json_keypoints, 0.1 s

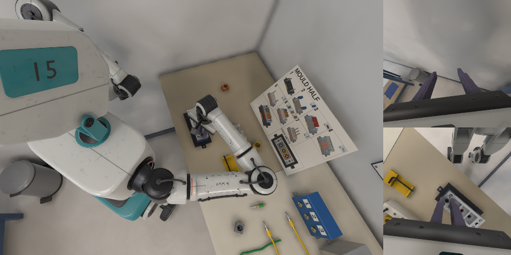R 357 -227 963, 0 0 -100, 14 99 0, 18. L 274 227 1066, 1 73 -69, 96 -21 -20, 67. Base. Camera 34 -355 1780, 36 21 -91, 52 -85 1
{"right": {"points": [357.0, -226.8, 1083.0, 354.2, -246.1, 963.0, 359.7, -208.0, 962.9]}, "left": {"points": [272.4, 140.3, 1148.4, 315.6, 218.3, 1057.2, 232.7, 236.6, 1074.8]}, "base": [0.0, 0.0, 0.000]}

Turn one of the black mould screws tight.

{"right": {"points": [356.7, -226.3, 1082.6, 362.2, -245.7, 962.7, 352.1, -208.6, 962.5]}, "left": {"points": [272.5, 140.2, 1148.3, 315.7, 218.2, 1057.0, 232.8, 236.5, 1074.6]}}
